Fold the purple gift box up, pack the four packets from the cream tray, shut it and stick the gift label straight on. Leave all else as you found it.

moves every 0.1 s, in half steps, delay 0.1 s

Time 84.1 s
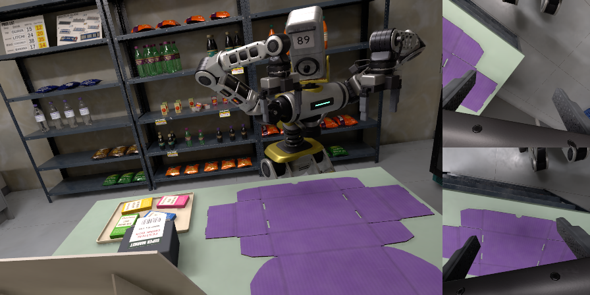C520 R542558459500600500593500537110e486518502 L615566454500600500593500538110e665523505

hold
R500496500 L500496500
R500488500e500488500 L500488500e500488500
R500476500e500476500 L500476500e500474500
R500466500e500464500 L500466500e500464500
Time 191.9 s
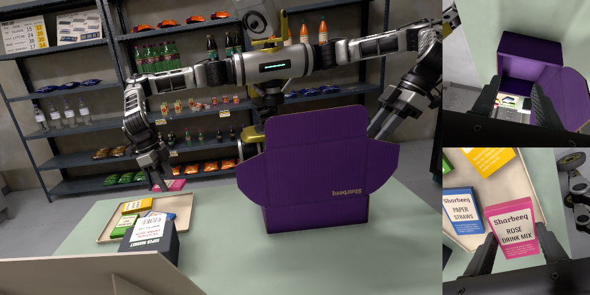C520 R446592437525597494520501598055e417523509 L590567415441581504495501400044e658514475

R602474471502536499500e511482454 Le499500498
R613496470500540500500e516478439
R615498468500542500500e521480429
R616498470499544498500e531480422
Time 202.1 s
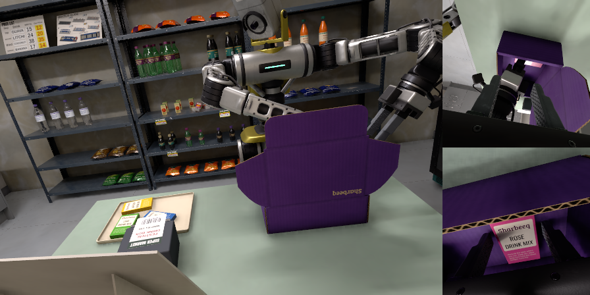C520 R556610409500597474600500500071e494529446 L590567415441581504495501400044e658514475

R501472502
R500442500
R499410498e483444499 Le500500500
R479398500500494500500e460434502
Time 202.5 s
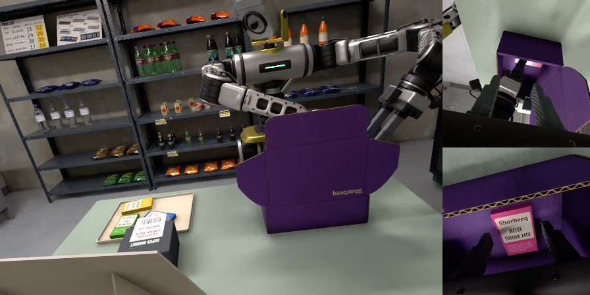C520 R556606409500597474600500500071e492525446 L590567415441581504495502400044e658514475

R446408501500484500500e430442507
R413436503502476499500e402458515
R389470505503468500500e379478527
R378494504501464502500e376494537
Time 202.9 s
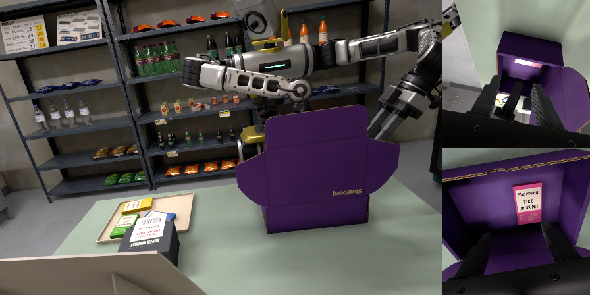C520 R545584410503597474599500511071e478513448 L590567415441581504495502400044e658514475

R375502504500462500500e383502547
R375502504500462500500e385508559
R375500507500464500500e394512567
R375502507501464502500e406512572
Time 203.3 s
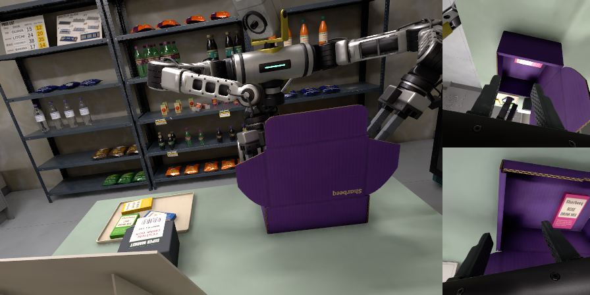C520 R518583411510596476592500538071e451513458 L590567415441581504495502400044e658514475

R373502505501462502500e422512572
R375500504500462500500e433512573
R375500507500462500500e443512572
R375500507500462503500
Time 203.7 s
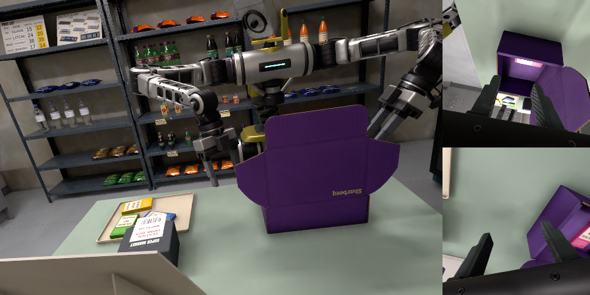C520 R490583412517596480578499562071e432515475 L590567415441581504495502400044e658514475

R375500504500462503500
R375500507500462500500
R375502507500462500500
R379514506500464500500
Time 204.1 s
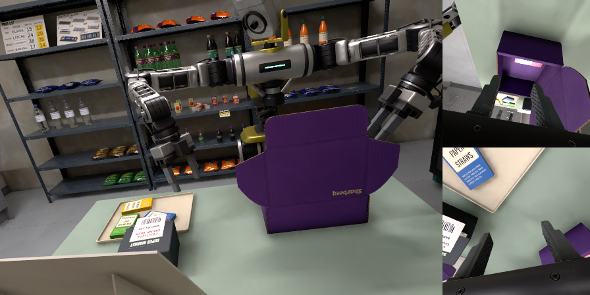C520 R462583414522596485558500582071e424519488 L590567415441581504495501400044e658514475

R392538505501468502500e498510504
R422562504500476503500e502512493
R462582501498486501500e507518484
R490580501
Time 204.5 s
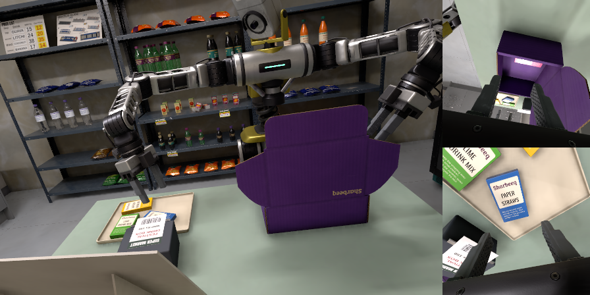C520 R439591415525597491538499593071e423521491 L590567415441581504495501400044e658514475

R499556498
R502528499
R500510500
hold
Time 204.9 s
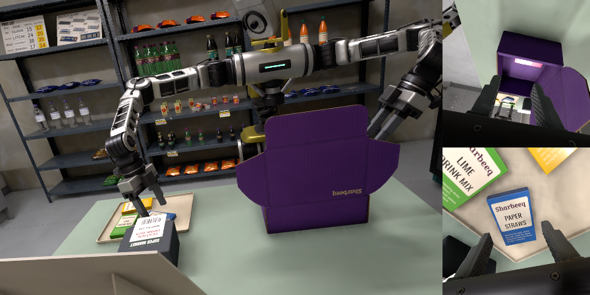C520 R438604415525596491535500594071e424525488 L590567415441581504495502400044e658514475

hold
hold
R500518500500500500496
R498534501
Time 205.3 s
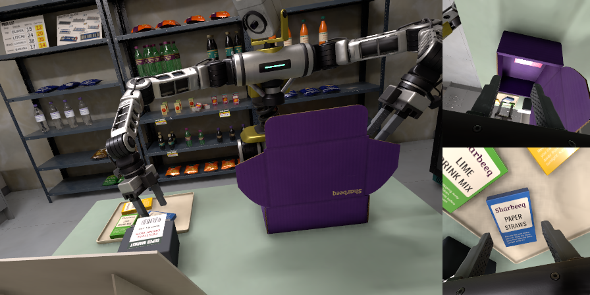C520 R438604415524597491535500594071e424525488 L590567415441581504495501400044e658514475

R498530501
R500516500498502501500
hold
hold
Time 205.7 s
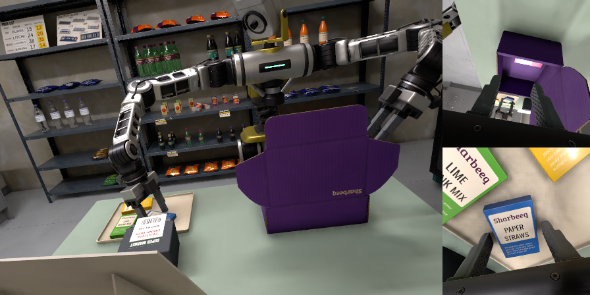C520 R438610416524597490536500593070e425527487 L590567415441581504495501400044e658514475

R500500500500500500496
hold
R500500500500500500496
hold
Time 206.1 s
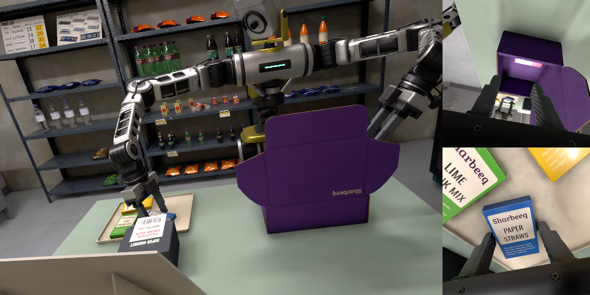C520 R438610416524597490536500593058e425527487 L590567415441581504495502400044e658514475

R499500498500500500496
R500498500
R500482500500500500496
R500458500
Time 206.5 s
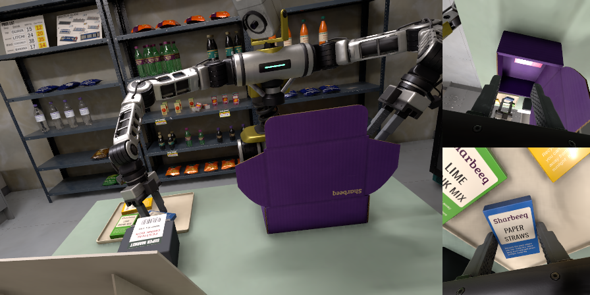C520 R437609416524597490536500593056e425527487 L590567415441581504495502400044e658514475

R500424500
R507398499500502500506e490466519 Le500500500
R537400497502512499500
R571420494502524499500
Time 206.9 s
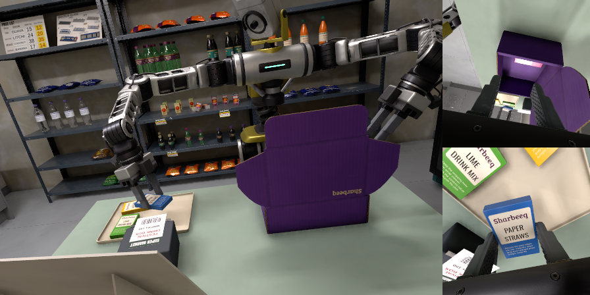C520 R439591415524597489538501592055e423522491 L590567415441581504495502400044e658514475

R602454490501536502500
R620484487500542500500
R627500486499544498500
R629502488500546497500e531484444
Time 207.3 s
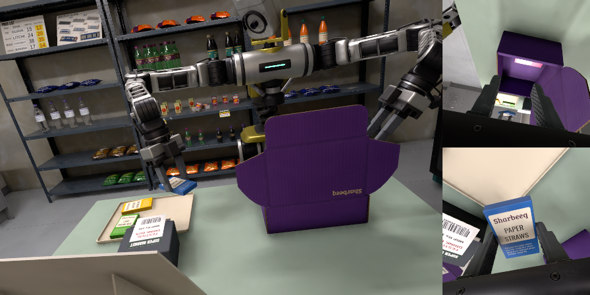C520 R462583413520597484562501579055e424519489 L590567415441581504495502400044e658514475

R629500488502546499500e541476437
R626498488500546500500
R626498488500548500500
R627498489499548498500
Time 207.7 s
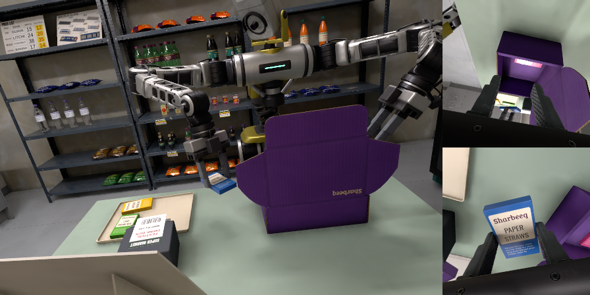C520 R490583410513597478585501553055e432515475 L590567415441581504495501400044e658514475

R627500489499546498500e587486423
R627500489500546497500e603486426
R626500490500546497500e612492434
R618504491500544500500e614502445
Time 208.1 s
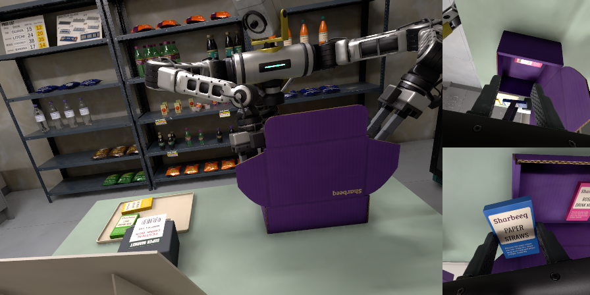C520 R518583408505597475598500521055e452512458 L590567415441581504495501400044e658514475

R589516493500532500500e588508465
R551528496499518498500e558514479
R520522499499508498500
R504508499
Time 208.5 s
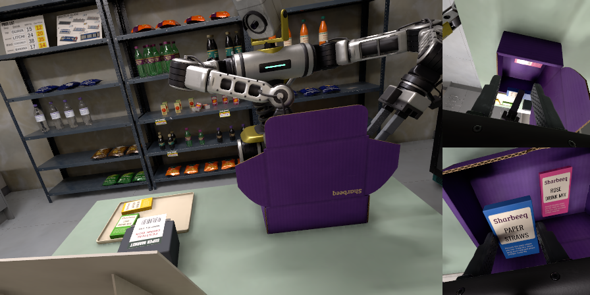C520 R535587406500597474600500500055e471513449 L590567415441581504495502400044e658514475

R500500500
hold
R500504500
R499524498
R500548500
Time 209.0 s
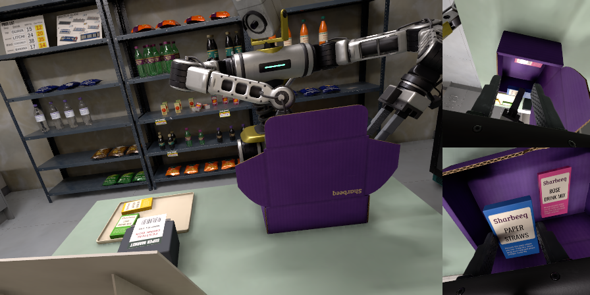C520 R535588406500597474600500500055e472514449 L590567415441581504495501400044e658514475

R500566500
R500572500
R498568501
R498558501e512526498
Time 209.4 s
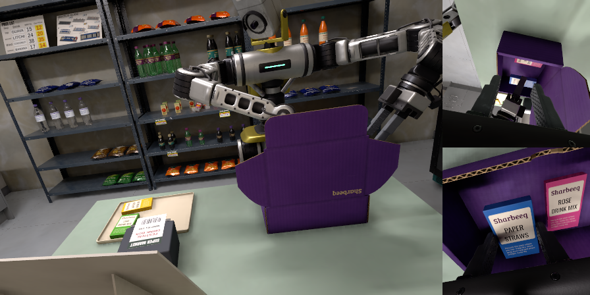C520 R535601406500597474600500500055e474522448 L590567415441581504495502400044e658514475

R500538500
R500520500
R499508498
hold
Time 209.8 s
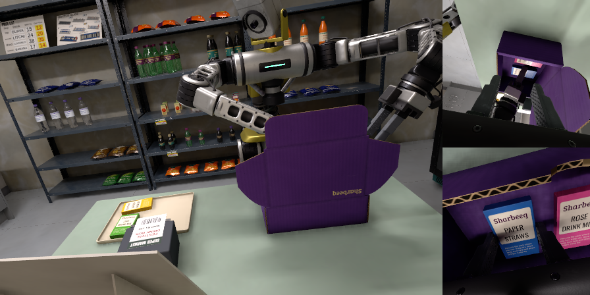C520 R535610406500597474600500500055e476526448 L590567415441581504495502400044e658514475

hold
R500502500500500500515
hold
hold
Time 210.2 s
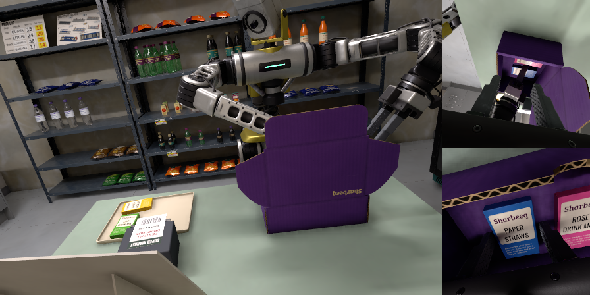C520 R535610406500597474600500500070e476526448 L590567415441581504495502400044e658514475

hold
R500496500
R500480500
R500458500
R500424500
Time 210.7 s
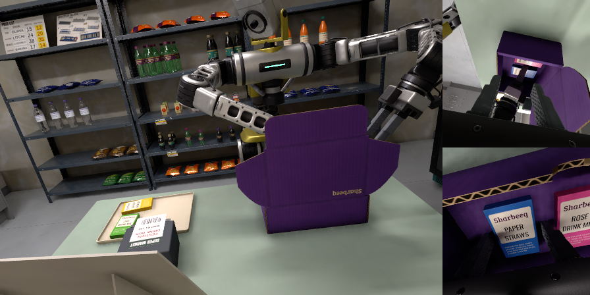C520 R535609406500597474600500500070e475525448 L590567415441581504495502400044e658514475

R493398501e481442506
R464400501e456440516
R429418503e431454527
R396454504e412472538
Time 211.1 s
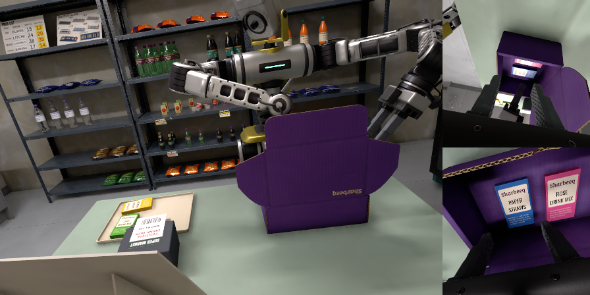C520 R532589406500596474600500500070e469514450 L590567415441581504495502400044e658514475

R379486506
R372500507
R370500505
R370500505e421502567
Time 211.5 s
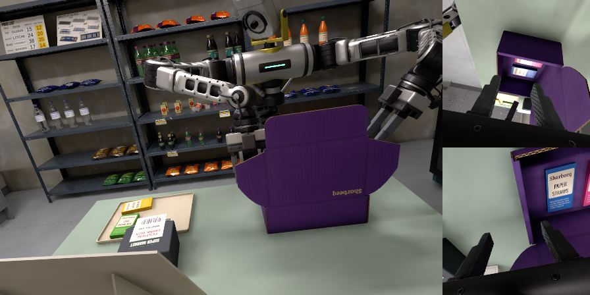C520 R507583408500597474600500500070e448511460 L590567415441581504495502400044e658514475

R372500507
R373500505
R372502507501502502500
R372502507
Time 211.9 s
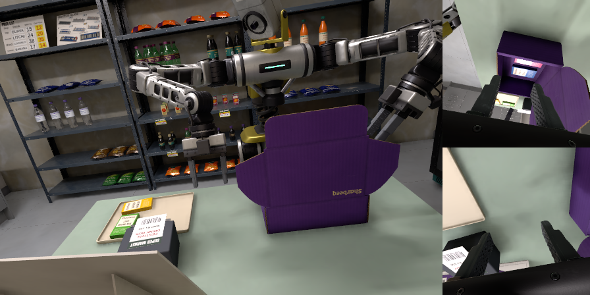C520 R478583409500597474600500500070e432513476 L590567415441581504495502400044e658514475

R372500507e462510564
R370500505500500500500e470510557
R372500504e478512548
R373500505e484510537
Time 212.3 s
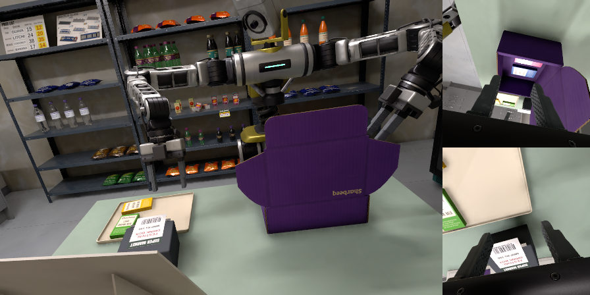C520 R449583411500597474600500500070e423517491 L590567415441581504495501400044e658514475

R373502505
R382524506
R399552505
R439574502
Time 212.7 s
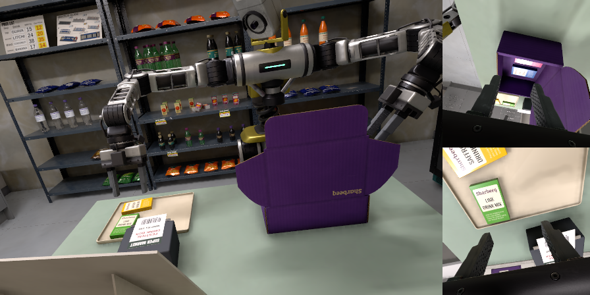C520 R422585412500597474600499500070e420519497 L590567415441581504495501400044e658514475

R479584500
R497568500
R500542500
R503518500
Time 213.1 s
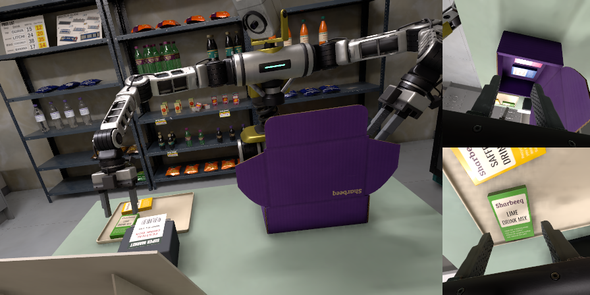C520 R414602412500597474600500500070e421523494 L590567415441581504495502400044e658514475

hold
hold
R500500500
R500504500500500500496
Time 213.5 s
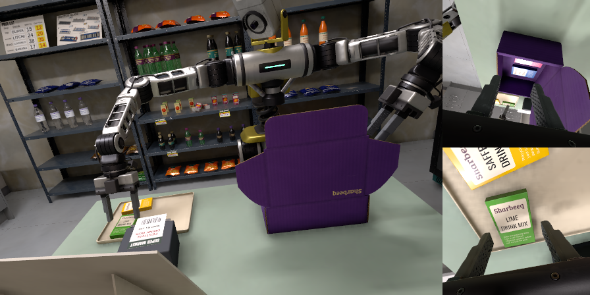C520 R414604412500597474600500500070e422524493 L590567415441581504495501400044e658514475

R497520500
R497532500500500500496e505504488
R498528501e505502490
R500516500500500500496e503500495
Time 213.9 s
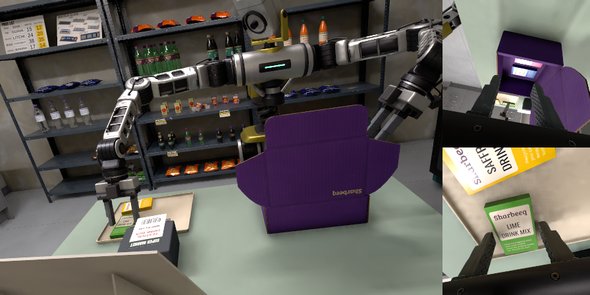C520 R414609412500597474600500500063e422524492 L590567415441581504495502400044e658514475

R500508500
R500502500500500500496
hold
R500500500500500500496
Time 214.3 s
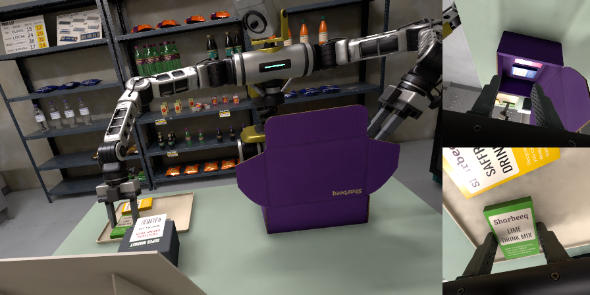C520 R413610412500597474600500500055e423525491 L590567415441581504495502400044e658514475

hold
R500500500500500500496
hold
R500496500
R500482500
R500458500
R500424500
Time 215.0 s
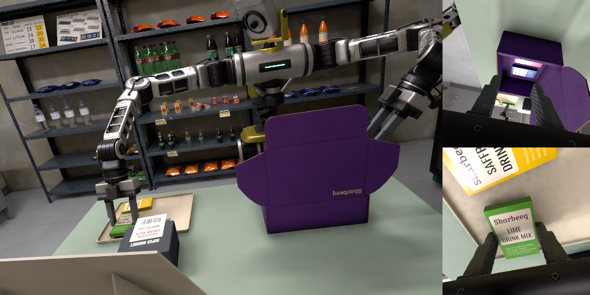C520 R413607413500597474600500500055e422524491 L590567415441581504495502400044e658514475

R507398499
R538400499
R573418496
R601454495
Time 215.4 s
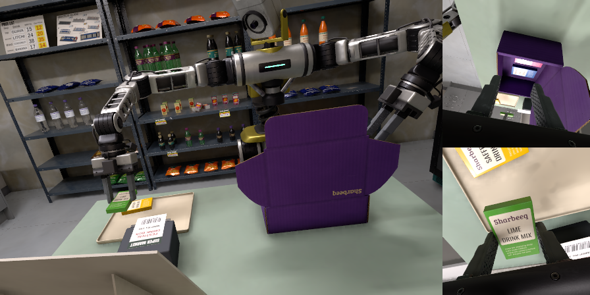C520 R419587412500597474600500500055e420520497 L590567415441581504495501400044e658514475

R621486494e509486479
R630500495e514484464
R630500495e518488459
R630500495e526486447
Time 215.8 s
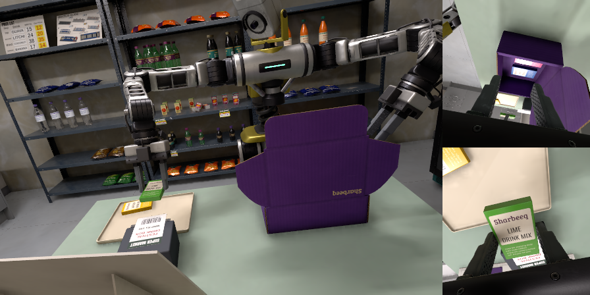C520 R446583411499597474600501500055e422517493 L590567415441581504495502400044e658514475

R630500495e532482442
R630500495
R630500495
R630500495
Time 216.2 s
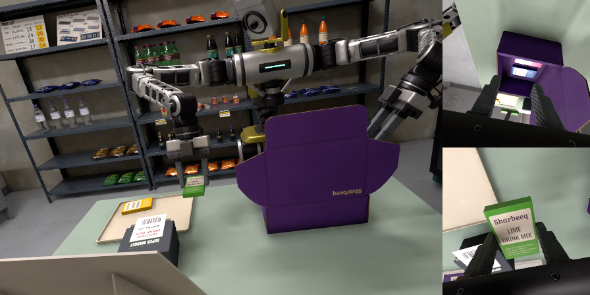C520 R474583410499597474600500500055e429514480 L590567415441581504495502400044e658514475

R630500495e567486427
R630498495e578484428
R628498493e585490433
R628500493e592496438
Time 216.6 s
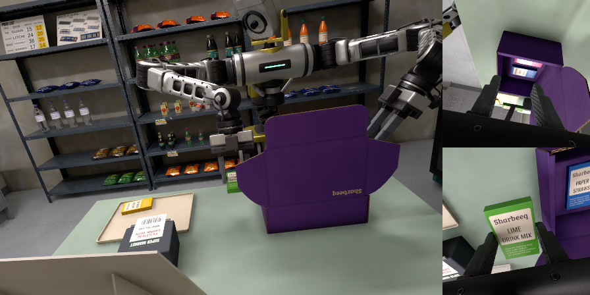C520 R503583408499597474600500500055e444511464 L590567415441581504495501400044e658514475

R630500495e600498444
R630498495e606502452
R630498495e607506462
R628500496e613510470
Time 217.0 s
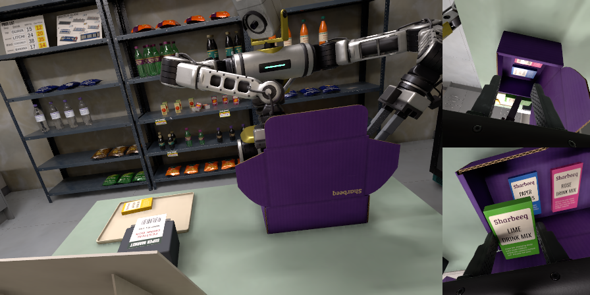C520 R532583407500597474600500499055e466511451 L590567415441581504495502400044e658514475

R622504496e614512479
R591516496
R551528499
R520520499
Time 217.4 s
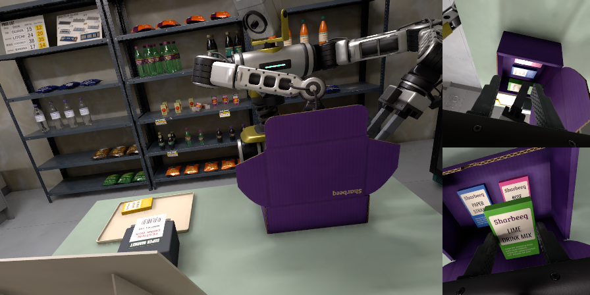C520 R555586406499597475600500499055e489514446 L590567415441581504495502400044e658514475

R504508499
hold
hold
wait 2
R500520500
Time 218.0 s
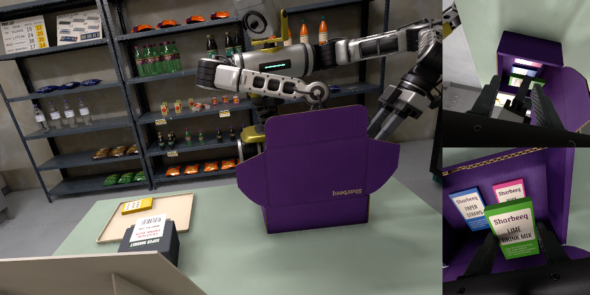C520 R556588406500597474600500500055e491516446 L590567415441581504495502400044e658514475

R499542498
R497558500
R497560500
R498558501
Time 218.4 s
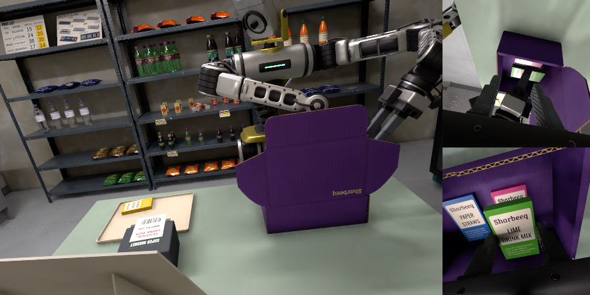C520 R556597406500597474600500500055e492520446 L590567415441581504495502400044e658514475

R500550500e511520501
R500534500e508514501
R500516500e503508500
R500506500
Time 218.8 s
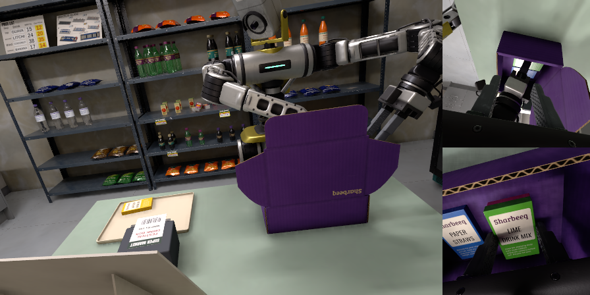C520 R556607406500597474600500500055e494526446 L590567415441581504495502400044e658514475

hold
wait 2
R500500500500500500515
hold
hold
